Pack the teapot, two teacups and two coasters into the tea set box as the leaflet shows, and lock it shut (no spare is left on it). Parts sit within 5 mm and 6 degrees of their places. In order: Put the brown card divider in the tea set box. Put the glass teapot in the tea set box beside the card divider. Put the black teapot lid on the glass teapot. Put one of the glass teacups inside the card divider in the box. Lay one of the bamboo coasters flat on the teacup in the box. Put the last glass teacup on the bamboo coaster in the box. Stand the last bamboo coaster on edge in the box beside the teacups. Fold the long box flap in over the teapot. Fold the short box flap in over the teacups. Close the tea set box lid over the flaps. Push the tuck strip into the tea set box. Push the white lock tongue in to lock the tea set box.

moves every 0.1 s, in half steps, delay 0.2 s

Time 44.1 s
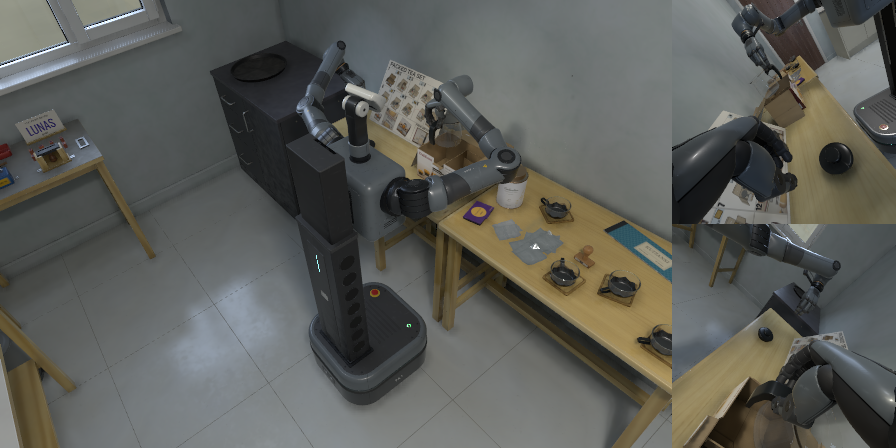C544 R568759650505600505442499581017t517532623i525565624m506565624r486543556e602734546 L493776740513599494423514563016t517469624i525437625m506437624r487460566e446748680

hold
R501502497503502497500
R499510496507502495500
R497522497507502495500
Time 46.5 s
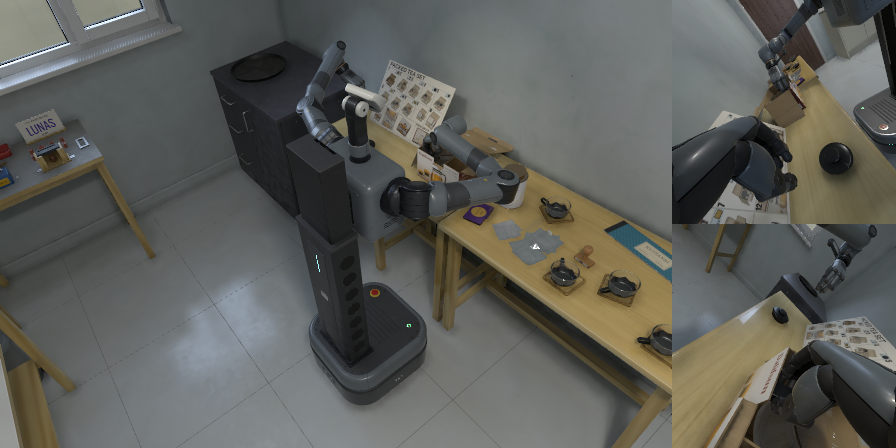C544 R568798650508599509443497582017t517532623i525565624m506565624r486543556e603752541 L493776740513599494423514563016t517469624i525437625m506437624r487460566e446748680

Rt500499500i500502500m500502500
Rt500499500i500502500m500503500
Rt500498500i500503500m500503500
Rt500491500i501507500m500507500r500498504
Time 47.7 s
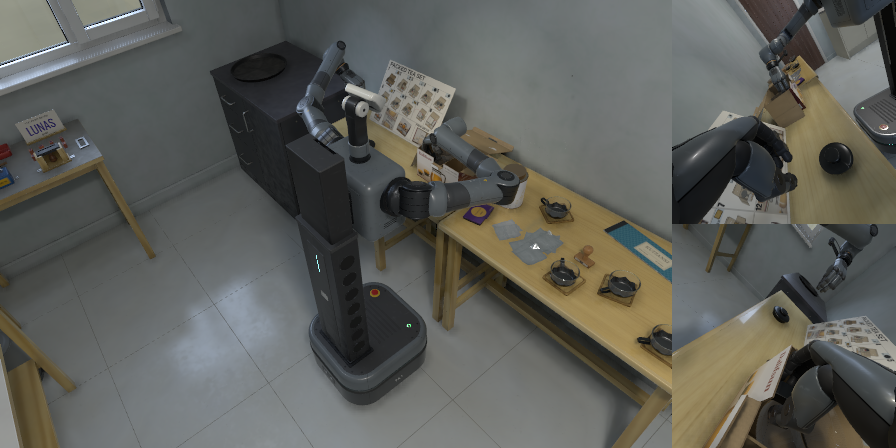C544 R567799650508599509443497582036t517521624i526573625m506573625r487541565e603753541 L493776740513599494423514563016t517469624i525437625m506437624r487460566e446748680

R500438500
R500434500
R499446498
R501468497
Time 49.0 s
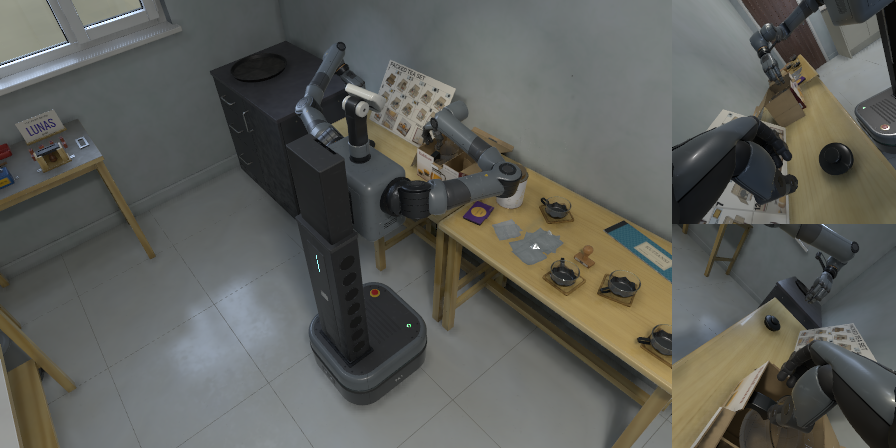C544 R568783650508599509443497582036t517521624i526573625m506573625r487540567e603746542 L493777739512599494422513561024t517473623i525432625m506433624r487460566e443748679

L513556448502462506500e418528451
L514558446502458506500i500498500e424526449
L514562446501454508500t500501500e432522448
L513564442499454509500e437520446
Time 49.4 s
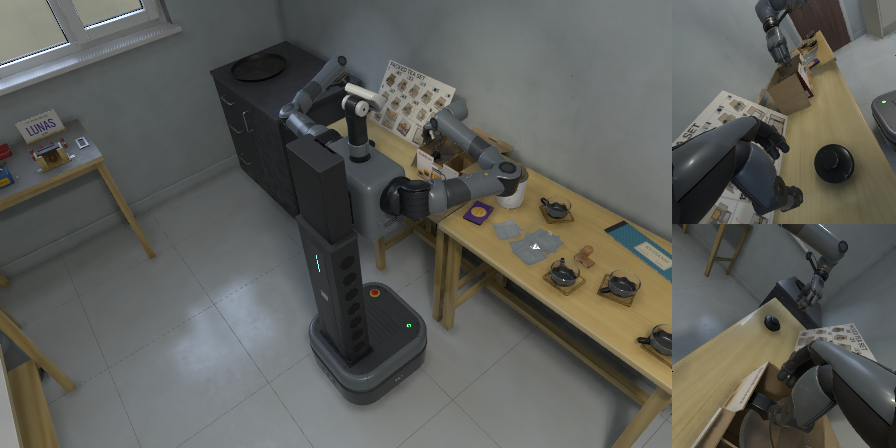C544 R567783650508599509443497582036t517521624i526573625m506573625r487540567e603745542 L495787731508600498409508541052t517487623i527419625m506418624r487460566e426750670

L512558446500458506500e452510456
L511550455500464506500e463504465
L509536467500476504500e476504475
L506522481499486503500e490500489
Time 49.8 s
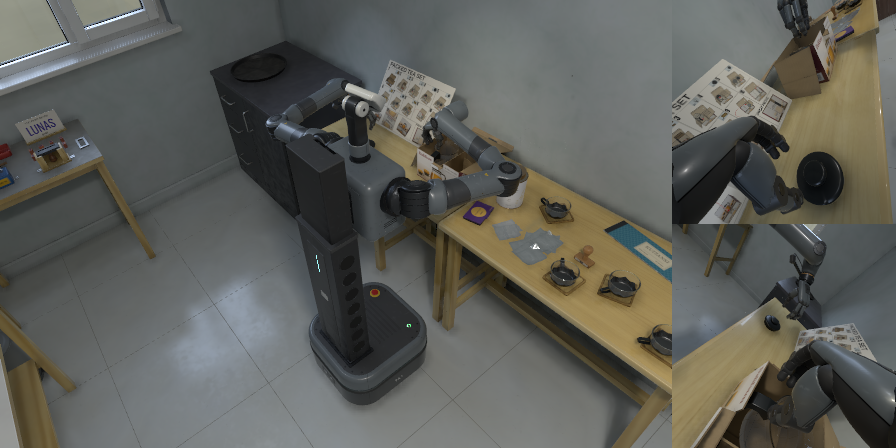C544 R568783650508599509443497582036t517521624i526573625m506573625r487540567e603745542 L498799721503600500401503513054t517488623i527418625m506418624r487460566e413754660

L501510491
L500504496500498500500
L500500500
hold
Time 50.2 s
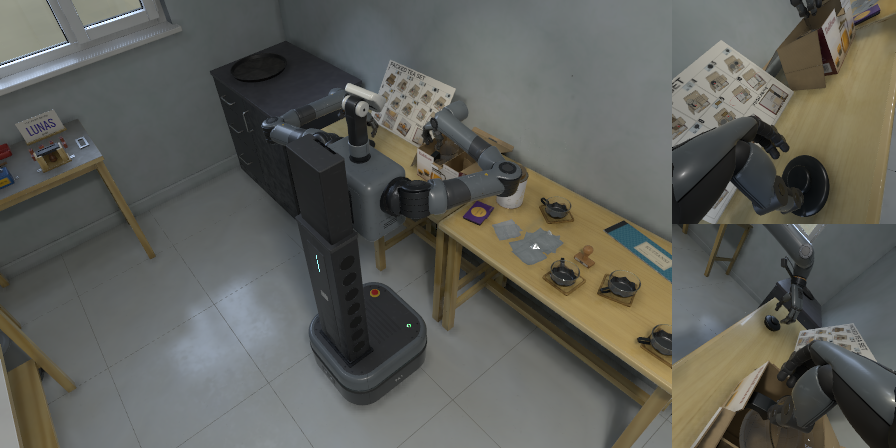C544 R568783650508599509443497582036t517521624i526573625m506573625r487540567e603745542 L499806715500600500400500496054t517488623i527418625m506418624r487460566e410754656

R503500497500502500500 L500498500500498500500
R510498492500508500500 L500498500500484500500
R523496481498516501500 L498496501500470500500
R542494463499530503500 L496494501500464500500
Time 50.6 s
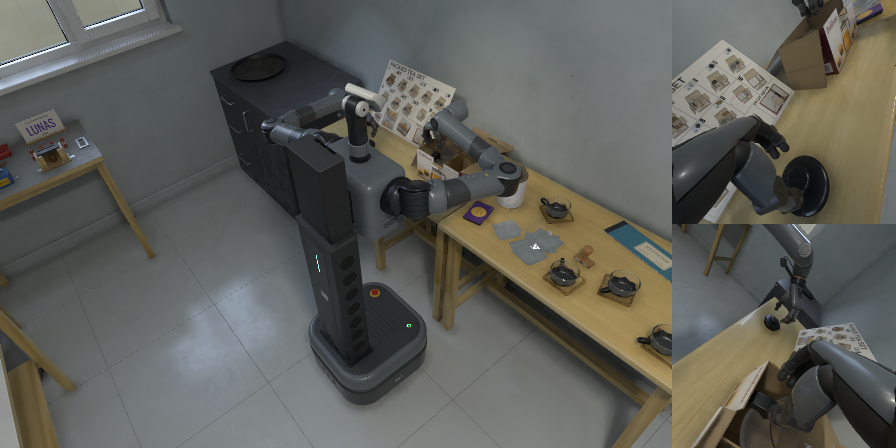C544 R568783650508599509444497583036t517521624i526573625m506573625r487540567e603745542 L499805715500600500400500493054t517488623i527418625m506418624r487460566e410754656

R560492448497544503500 L498494501500466500500
R571492439497552503500 L500498500500480500500
R577490437498554505500
R579490437498556505500
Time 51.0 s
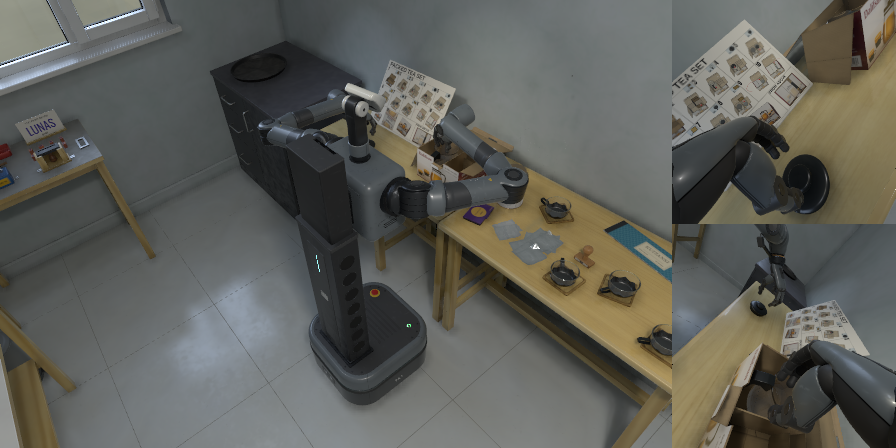C544 R576782643508599506462498593036t517521624i526573625m506573625r487540567e605744532 L499805715500600500404500471054t517488623i527418625m506418624r487460566e407753653

R576490435498556505500
R578490435498556505500e493480430
R576492435498556505500e491480435 L499498498
R578490435500556504500e487480441
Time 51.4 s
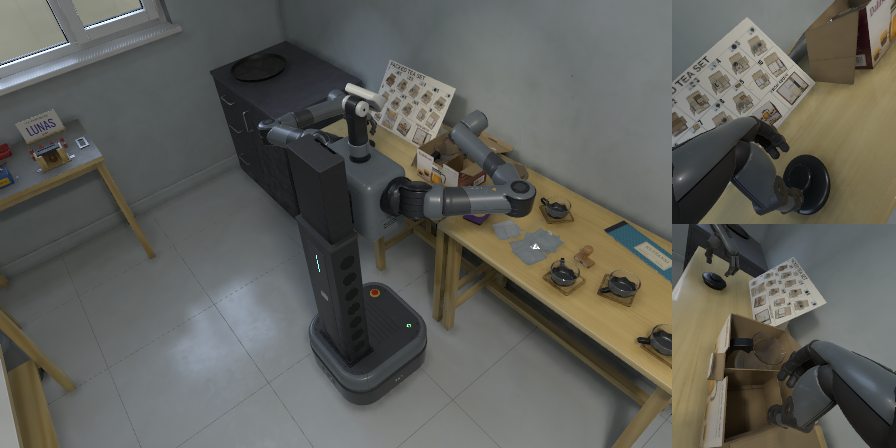C544 R595779627506600501509498600036t517521624i526573625m506573625r487540567e606742515 L499805716500600500405500469054t517488623i527418625m506418624r487460566e407753653

R576490435500556504500 Le501492502
R573490439500552504500
R565492446501546504500
R546494462501534502500
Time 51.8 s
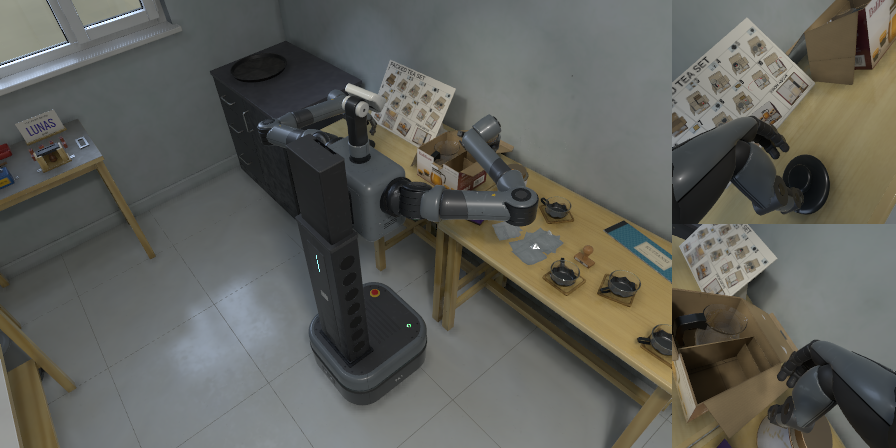C544 R611777613502600499548500587036t517521624i526573625m506573625r487540567e603738502 L499805715500600500405500469054t517488623i527418625m506418624r487460566e407753653

R528496477500520500500
R511498490500508500500
R503500497
hold
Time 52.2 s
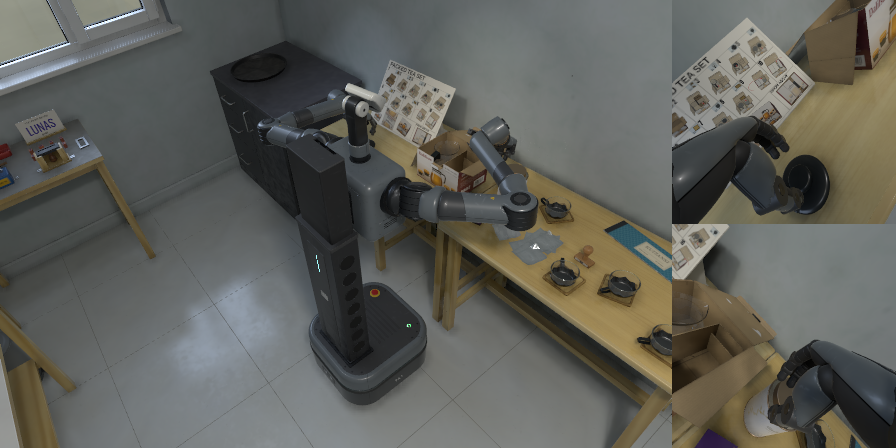C544 R620776605500600500566500575036t517521624i526573625m506573625r487540567e601736496 L499805715500600500405500469054t517488623i527418625m506418624r487460566e407752653

hold
L500518500
L499534498500498500500
L499542498
L500540500
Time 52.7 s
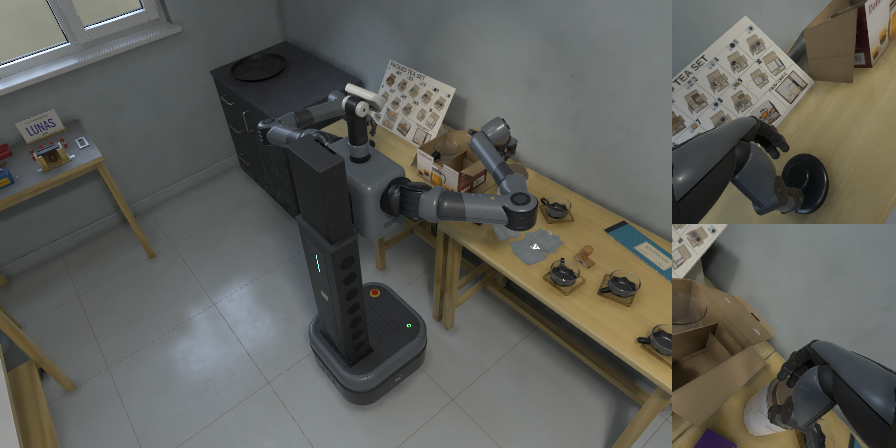C544 R620776605500600500566500575036t517521624i526573625m506573625r487540567e601736496 L499807715500600500405500469054t517488623i527418625m506418624r487460566e407752653

L500534500
L500526500
L498516501
hold
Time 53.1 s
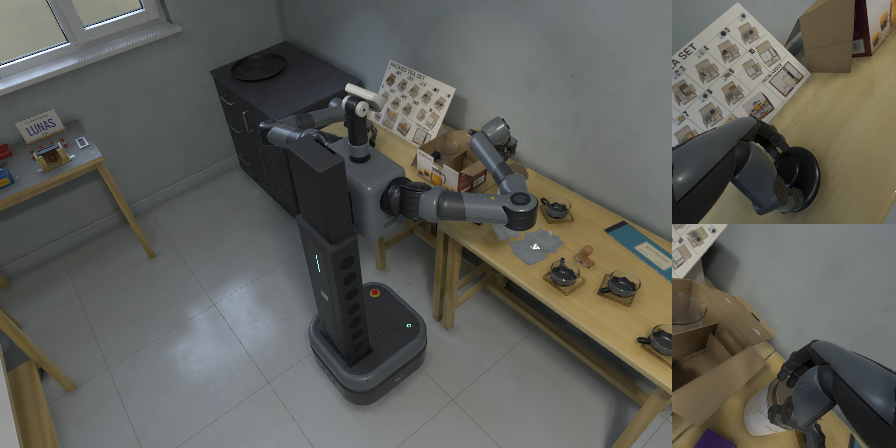C544 R620776605500600500566500575036t517521624i526573625m506573625r487540567e601736496 L499815715500600500405500468054t517488623i527418625m506418624r487460566e407754653

L497506499m500500501
hold
Lt500494500i499506500m500505500
Lt500488500i499511500m500510500
Lt500497500i500501500m500501500
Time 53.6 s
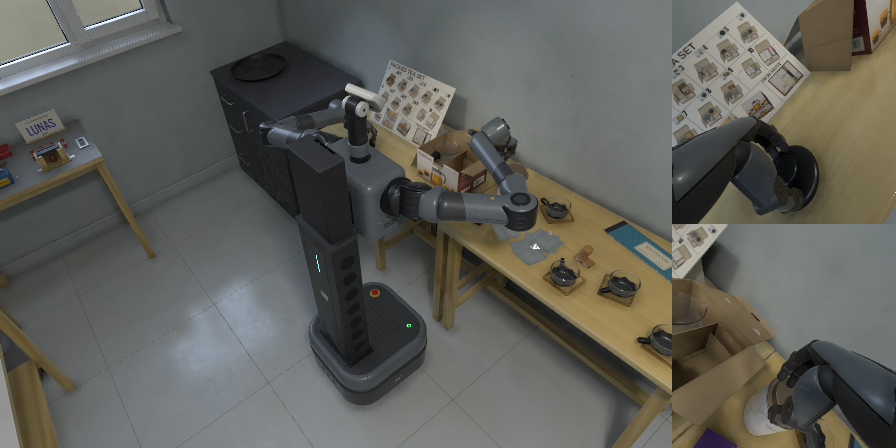C544 R620776605500600500566500575036t517521624i526573625m506573625r487540567e601736496 L499816716501600501405501468054t517488623i527418625m506418624r487460566e407754653

Lt501492500i500503500m500502500r500500499
Lt501487498i500504499m500504499r500500497
Lt501484497i499507499m500508498
Lt501486497i499507499m500507498r500500497
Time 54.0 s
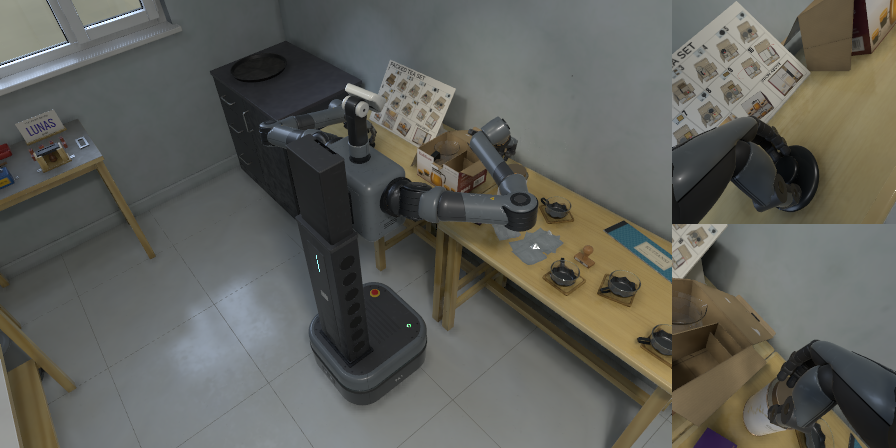C544 R620776605500600500566500575036t517521624i526573625m506573625r487540567e601736496 L498816715500600500405500468043t517483623i526424625m506422624r487460566e407754653

Lt501486497i499507499m500508498r500500497
hold
Lr500500497
Lm500508498r500500497
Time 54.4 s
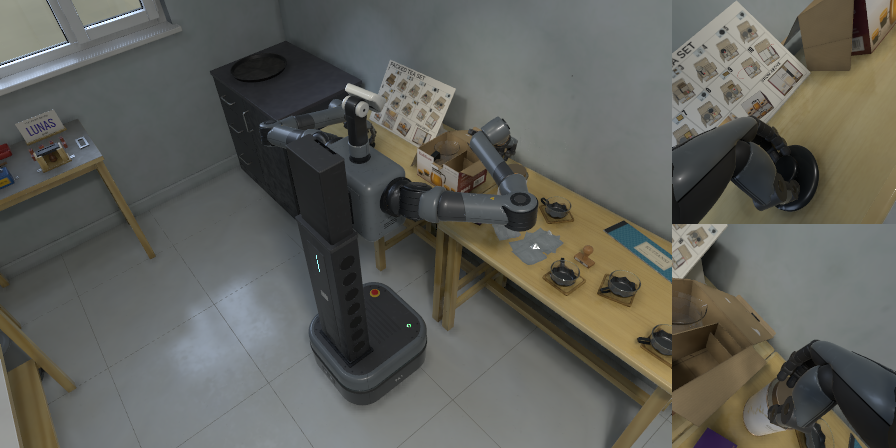C544 R620776605500600500566500575036t517521624i526573625m506573625r487540567e601736496 L498816715500600500405500468036t517478623i526426624m506425624r487459562e407754653

hold
Lr500499497
L500498500
L500484500
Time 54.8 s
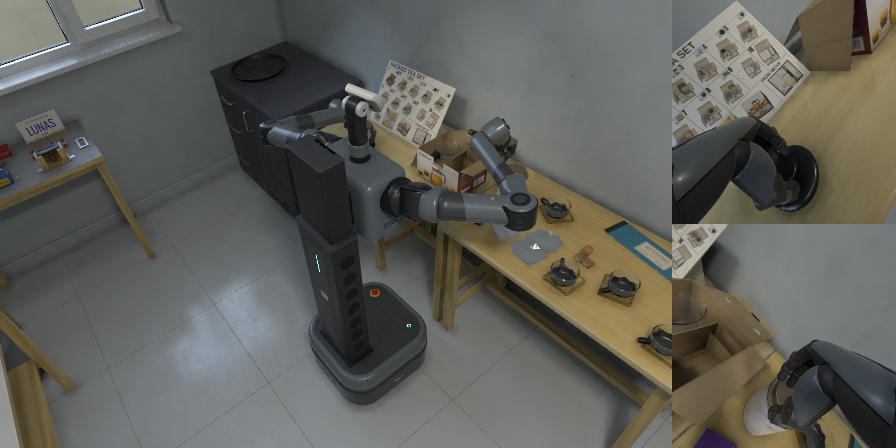C544 R620776605500600500566500575036t517521624i526573625m506573625r487540567e601736496 L499816715500600500405500468036t517478623i526427624m506425624r487459559e407754653

L512460493500508500500r500499499
L533438479497522499500t501491499i500504500m500506500e513482519
L553426465497536497500e524478530
L568424458495544498500t501490498m500506499r500499500
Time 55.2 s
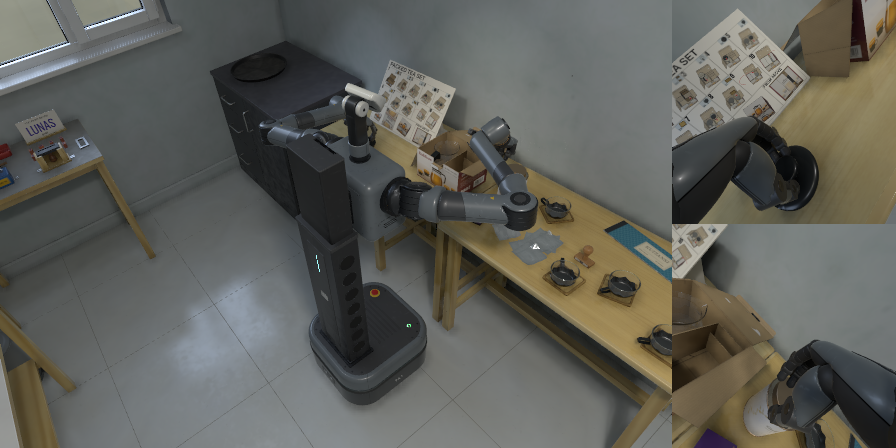C544 R620776606500600500566500575036t517521624i526573625m506573625r487540567e601736496 L500810714500600499404500472035t517478623i526427624m506425624r487458557e407754653

L575428455493548498500t501488498i500505499m500507498
L580432451493550498500t501486497i500506499
L572444454493544498500m500508498e558450547
L559460463495534498500t501484497i499508499m500509498e552446536
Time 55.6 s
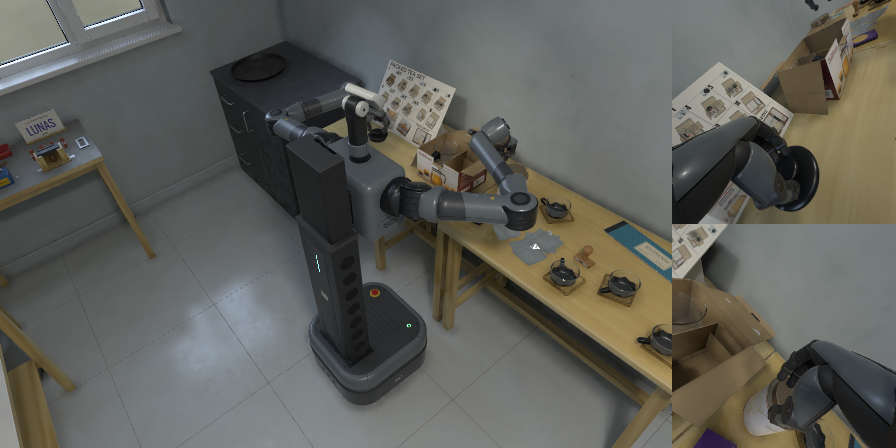C544 R620776605500600500566500575036t517521624i526573625m506573625r487540567e601736496 L515794705501600496400501505035t517478623i526427625m506426625r486457556e415748661

L549472471496526500500e543446524
L545474473496524500500e545458524
L547472472496526500500e544500526
L554474467496530500500e550548532
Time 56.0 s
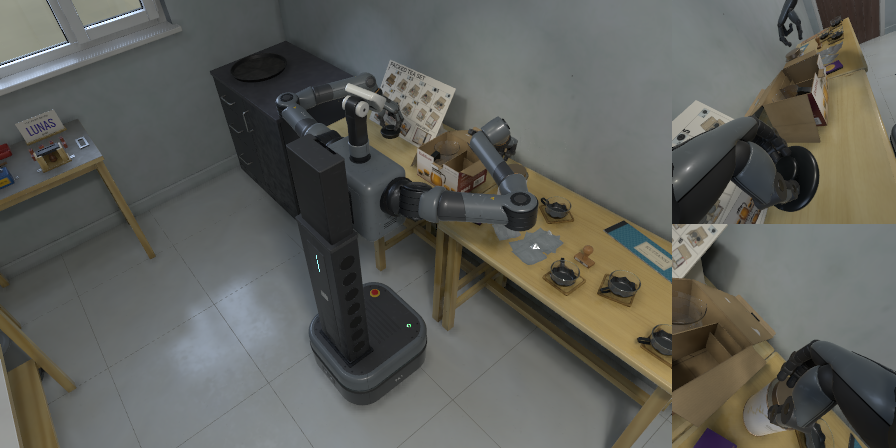C544 R620776605500600500566500575036t517521624i526573625m506573625r487540567e601736496 L528786697500600492405502530035t517478624i526428625m506426625r486457557e426737670

L561474464496530500500t501489498i500504499m500506498e563564538
L571472456496534500500e583566535
L585470447496542500500e613560535
L597472440496548500500t501488497i500505499m500507498e636550528
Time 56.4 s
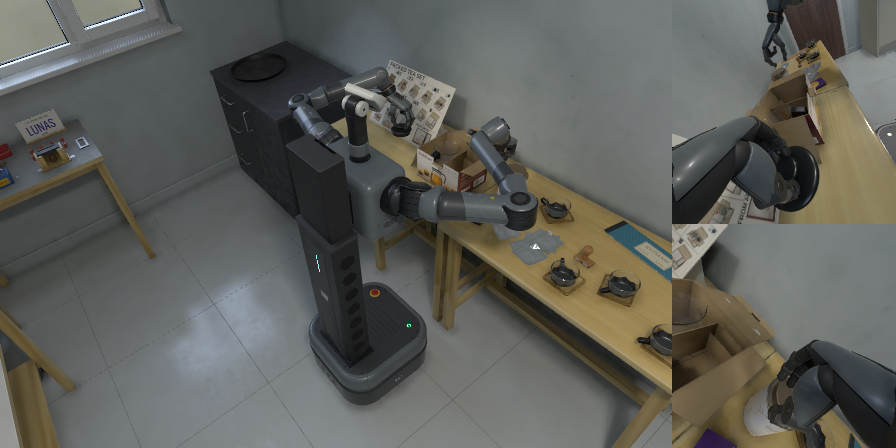C544 R620776606500600500566500575036t517521624i526573625m506573625r487540567e601736496 L538781691498599489412503547035t517478624i526428625m506426625r486457557e438743677

L602478436496550501500t501486497i500506499m500508498e645530517
L602484436496550501500t501485497i500507499
L599490438496548501500t501484497m500509498
L595498439495546504500
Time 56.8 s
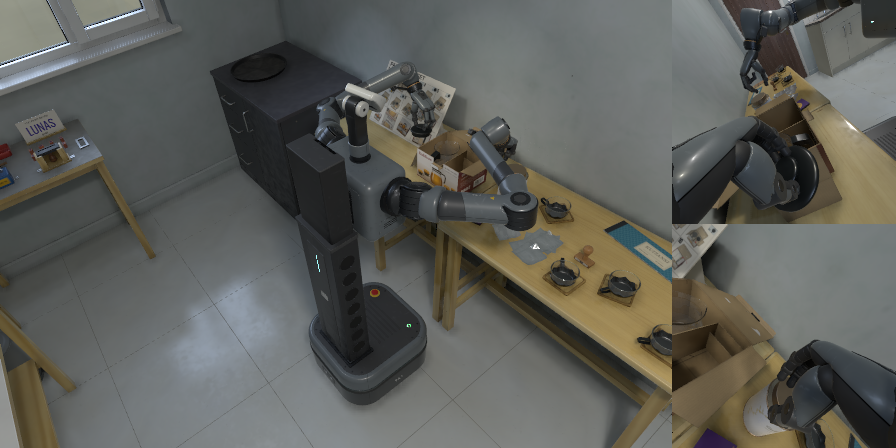C544 R621776605500600500566500575036t517521624i526573625m506573625r487540567e601736496 L560776677492599487436505577035t517478623i526428625m506426625r486457557e465754682

L586508445497542503500
L569514455498532501500
L543514471498522501500
L519512487500512500500
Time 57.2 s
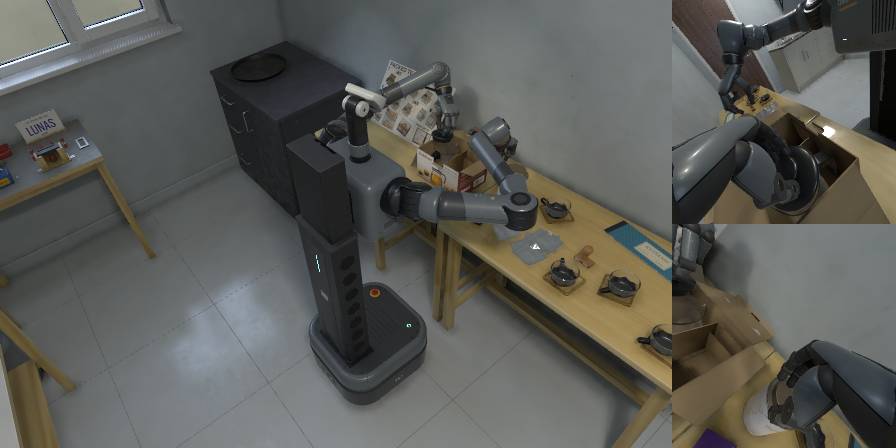C544 R621776605500600500566500575036t517521624i526573625m506573625r487540567e601736496 L579777665485598488465506593035t517478624i526428625m506426625r486457557e496754677

L505506496
Lt501489498i500504499m500507498
hold
L500498500500500500500
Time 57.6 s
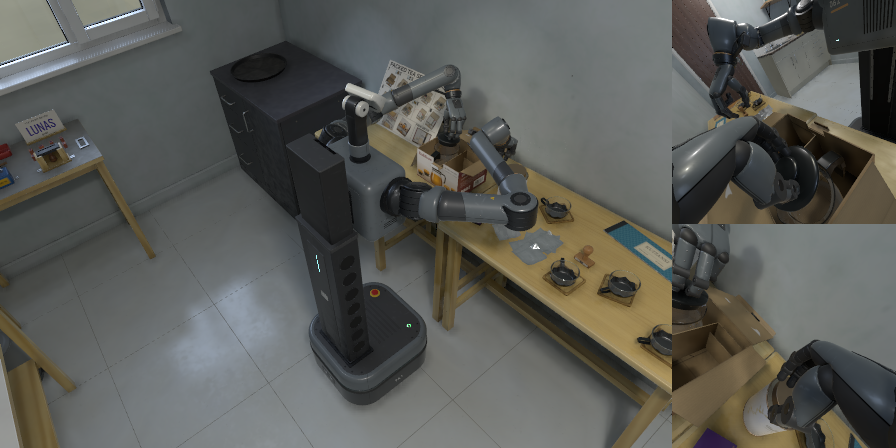C544 R620776605500600500566500575036t517521624i526573625m506573625r487540567e601736496 L584779662484598489472507596035t517478624i526428625m506426625r486457557e505754673

hold
hold
L495498504
L489498506
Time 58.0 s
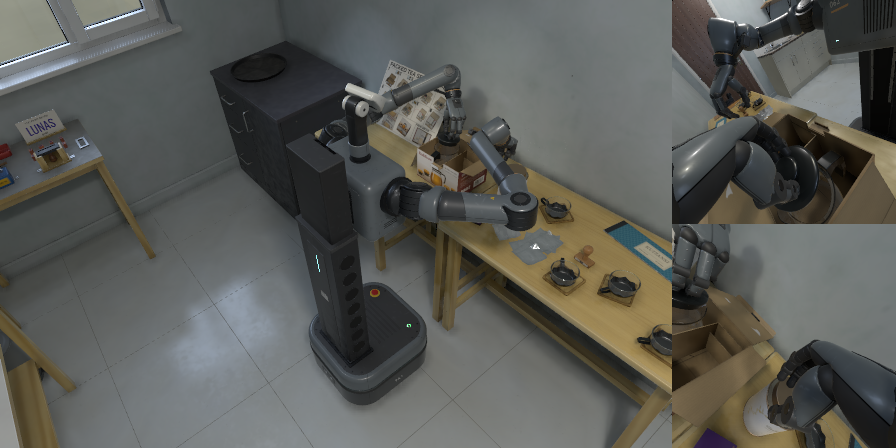C544 R620776605500600500566500575036t517521624i526573625m506573625r487540567e601736496 L584778662484598489472507596035t517478624i526428625m506426625r486457557e505753673

L491512505
L496528501
L499538498
L500538500
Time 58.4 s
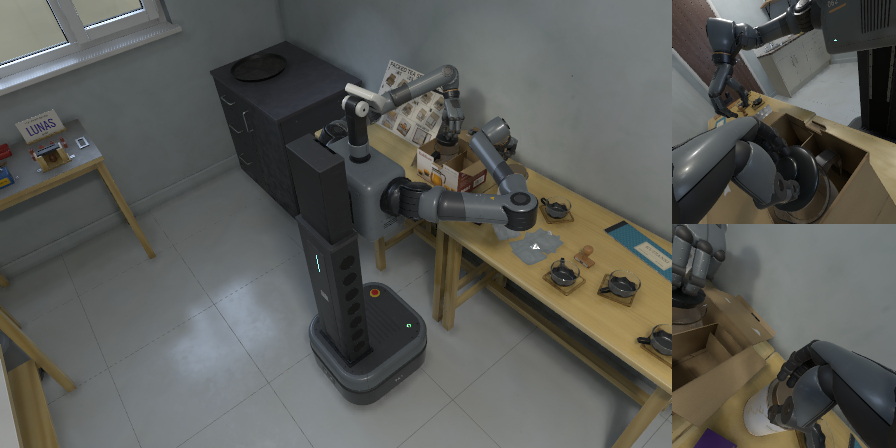C544 R620776605500600500566500575036t517521624i526573625m506573625r487540567e601736496 L582780663484598489472507596035t517478624i526428625m506426625r486457557e503754674

L501530502
L501520502
L503510501501500497500
L503506503504500494500
